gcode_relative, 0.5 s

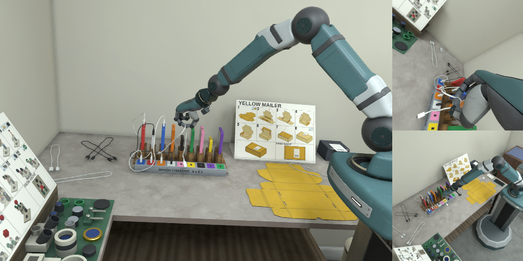R 544 -444 250, -5 -22 -97, 89 -46 6, 0, tips 18 38 106, 20 50 107, 7 45 63. Base. Camera 616 741 707, -9 -93 -37, -99 6 10

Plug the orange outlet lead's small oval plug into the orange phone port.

G91 G1 X-3.5 Y5.4 Z-1.6 A0.2 B-0.2 C-0.3 S0.4
